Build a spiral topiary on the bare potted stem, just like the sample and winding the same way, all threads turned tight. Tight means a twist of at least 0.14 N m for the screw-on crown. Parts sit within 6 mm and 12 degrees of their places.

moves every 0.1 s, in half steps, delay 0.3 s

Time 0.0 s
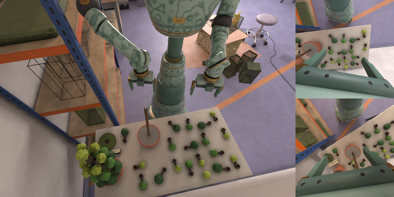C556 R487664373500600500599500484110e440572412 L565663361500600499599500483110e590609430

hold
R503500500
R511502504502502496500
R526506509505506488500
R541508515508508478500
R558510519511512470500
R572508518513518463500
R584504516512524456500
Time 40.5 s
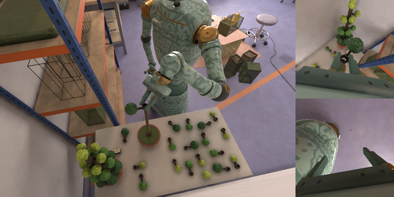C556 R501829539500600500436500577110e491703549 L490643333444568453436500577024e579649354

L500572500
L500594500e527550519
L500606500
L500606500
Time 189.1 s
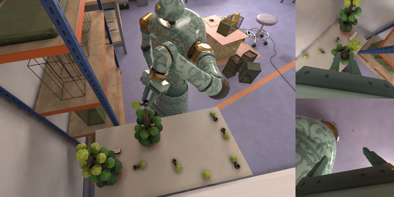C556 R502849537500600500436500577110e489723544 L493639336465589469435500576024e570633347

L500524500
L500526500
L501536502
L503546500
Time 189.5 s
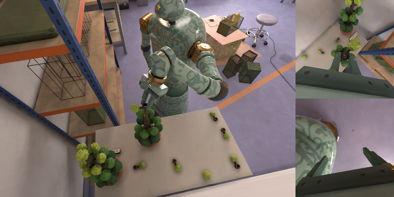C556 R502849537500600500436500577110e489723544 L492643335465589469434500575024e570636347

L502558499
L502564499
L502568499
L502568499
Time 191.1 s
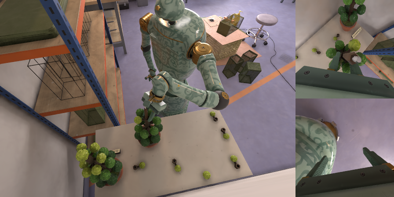C556 R502849537500600500436500577110e489723544 L492672334465589470435500576035e577653345

L512460511
L527446514
L546452514
L567478501500494500500
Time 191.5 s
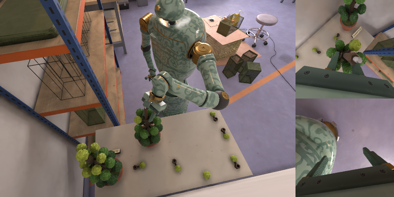C556 R502849537500600500436500577110e489723544 L493669335465589470435500576035e578650345

L582514486499486498500
L587544473500480497500
L581556466503476497500
L573564462503476497500
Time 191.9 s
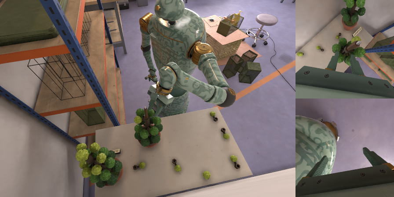C556 R502849537500600500436500577110e489723544 L502662337466589469433500575035e585647346

L563574460500476497500
L552580459500476497500
L541586458500476497500
L531590459499476498500
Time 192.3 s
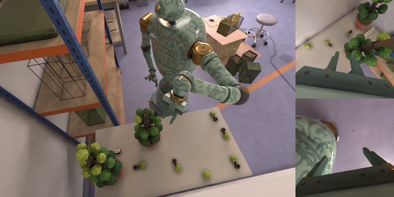C556 R502849537500600500436500577110e489723544 L521675328473589464421501561035e605651352

L523594462497476500500
L517594467498476501500
L512596471498476501500
L509598474497476503500
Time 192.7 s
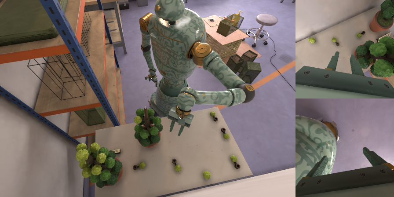C556 R502849537500600500436500577110e489723544 L529695319481590460411502546035e610654354

L508600475497476503500
L508598478498476501500
L503594479498478501500
L502580480498482501500
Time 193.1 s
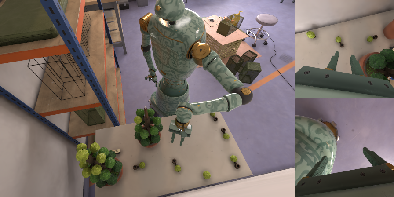C556 R502849537500600500436500577110e489723544 L531713313487589456405502531035e609658354

L500562482
L498540486
hold
hold
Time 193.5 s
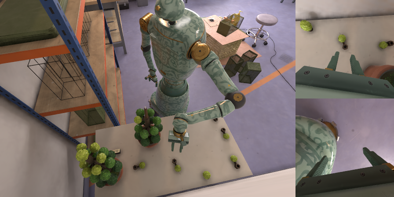C556 R502849537500600500436500577110e489723544 L533735308494589454401501515035e603666352

L498498501
hold
L498512491
L492532475500500503500e481510495
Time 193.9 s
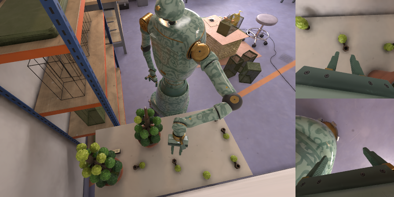C556 R502849537500600500436500577110e489723544 L533738306494588454401501515035e602667352

L490548466
L491552468
L496548480498498501500
L498536488
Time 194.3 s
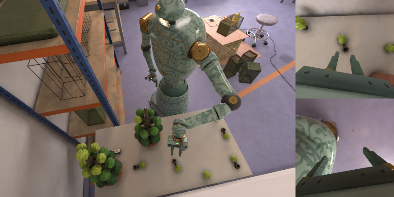C556 R502849537500600500436500577110e489723544 L531743303493588454401500514035e598670351

L499522496
L500510500
hold
hold
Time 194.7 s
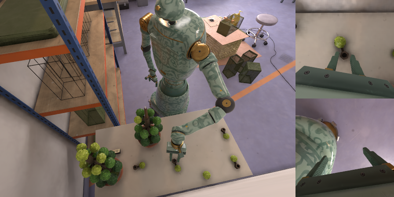C556 R502849537500600500436500577110e489723544 L530752299493588453401500514035e594674352

L500498500500502500483
hold
hold
hold
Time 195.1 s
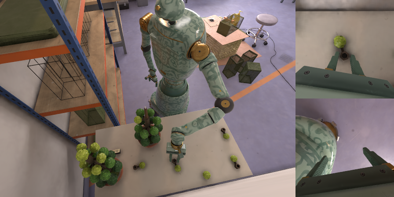C556 R502849537500600500436500577110e489723544 L530753299493588453401500514027e594674352

L501494502
L500470500500500500492
L500442500
L495416504500506500500
L491402508500512500500
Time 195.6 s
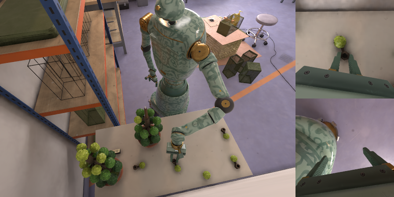C556 R502849537500600500436500577110e489723544 L530752299493588453401500515024e595673352

L486398514503518500500
L480398520503520500500
L475400523503520500500
L473402528502520499500
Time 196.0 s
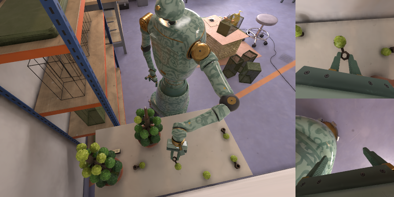C556 R502849537500600500436500577110e489723544 L529734300490588454402499520024e600665351

L472402532502520499500
L471402534503520500500
L471404534501520502500
L473404533501520502500
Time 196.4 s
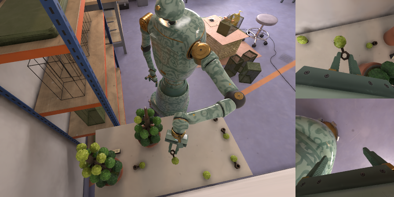C556 R502849537500600500436500577110e489723544 L524712305483589457406499535024e602659351

L474402535501520502500
L476402536500520500500e479472491
L474404538500520500500
L474404538500520500500
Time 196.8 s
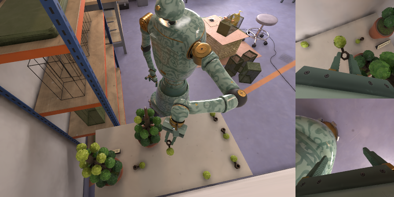C556 R502849537500600500436500577110e489723544 L518691313476589461413498548024e600655350

L477404538499520498500
L475406539499520498500
L472406542500518500500
L472408542498518501500
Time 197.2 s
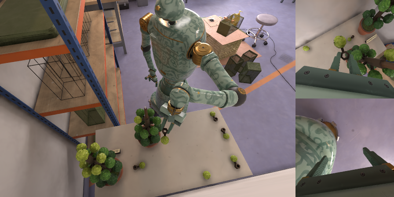C556 R502849537500600500436500577110e489723544 L513670321471589464421498561024e594649348

L472412542498518501500
L472420542500518500500
L476436536500512500500
L479452528
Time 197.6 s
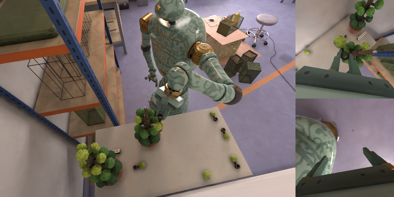C556 R502849537500600500436500577110e489723544 L508652329467588467429499570024e587643347

L489474515
hold
hold
hold
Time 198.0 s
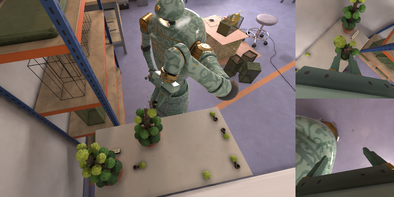C556 R502849537500600500436500577110e489723544 L502637337464588470436500576024e579633347

hold
hold
L482502497
L462502492
L455502490
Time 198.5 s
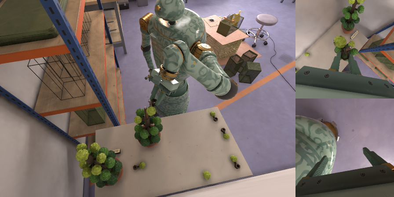C556 R502849537500600500436500577110e489723544 L502637337464588470435499576024e579633347

L464504491
L478508495498502501500
L487512497
L494518500
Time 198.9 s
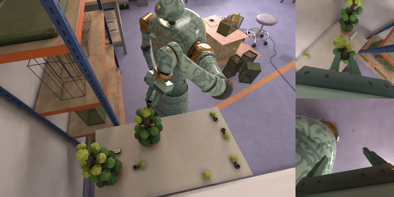C556 R502849537500600500436500577110e489723544 L495638335464588470435500576024e572633347

L498522501
L501524502
L503526500
L502534499
